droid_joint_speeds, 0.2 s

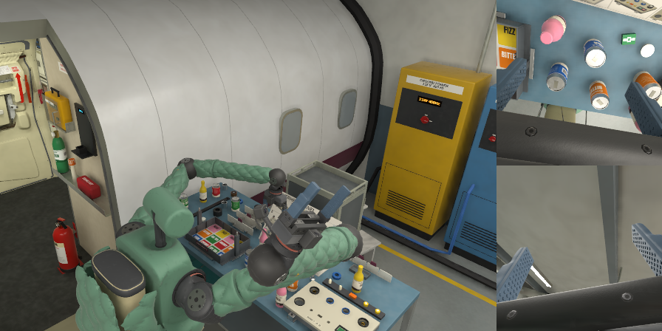R joints 134 38 19 104 21 -90 -96, -5 -732 1043, 39 -34 85, -91 0 42, 110. L joints 100 31 -85 102 100 -97 72, 739 25 279, 0 0 -100, 0 -100 0, 110. Torso joints 663. Base. Camera -604 -1103 1447, 63 62 -46, 71 -70 3

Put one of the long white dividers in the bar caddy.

[-0.18, 0.40, -0.31, -0.07, 0.71, -0.25, 0.29, 0.00, -0.01, 0.00, 0.00, 0.00, -0.01, 0.01, 0.00, 0.00, 0.005, 0.000, 0.000, 0.00]
